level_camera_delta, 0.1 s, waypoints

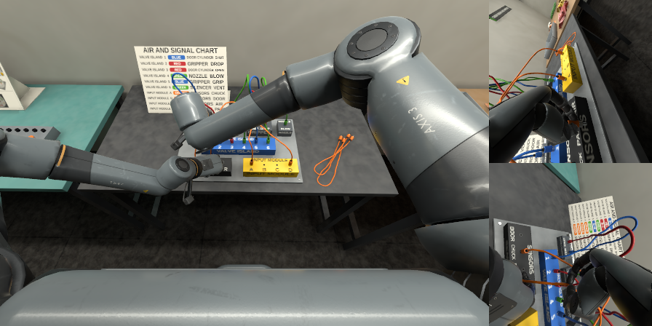R -103 504 438, 47 88 11, -52 18 83, 0, tips 18 36 108, 24 52 110, 6 45 63, -14 43 56. L -124 633 376, -19 88 45, -92 0 -38, 5, tips 16 -38 123, 24 -58 124, 6 -61 125, -13 -53 121. Base. Head 0 57. Camera 714, 0 84 54, 100 0 0

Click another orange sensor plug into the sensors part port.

R500494500500500500501t500507497i499493496m500500501r500499501 L500492500502500501495t504476490i499515494m500511495r500499500 B500500500
